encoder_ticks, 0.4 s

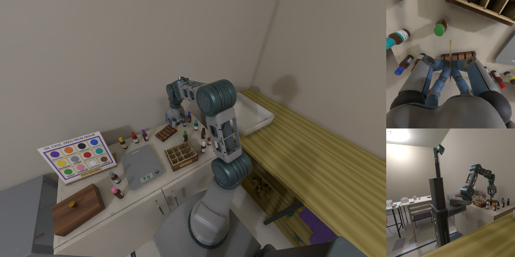R joints 67 -64 21 96 -3 53 -53, 573 -166 124, 18 2 -98, 61 79 13, 3, tips 0 -11 155, 11 0 156, 0 10 156, -11 0 156. Torso joints 556. Base. Camera 5 114 710, 56 -42 -71, -60 -80 0
2807,1324,2291,3136,2019,2647,1448,3,0,-11,155,11,0,156,0,10,156,-11,0,156,556,0,0,2048

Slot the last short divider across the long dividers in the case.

2878,1190,2105,3371,2065,2603,1572,0,0,11,140,-24,0,127,0,-27,126,22,0,129,556,0,0,2048
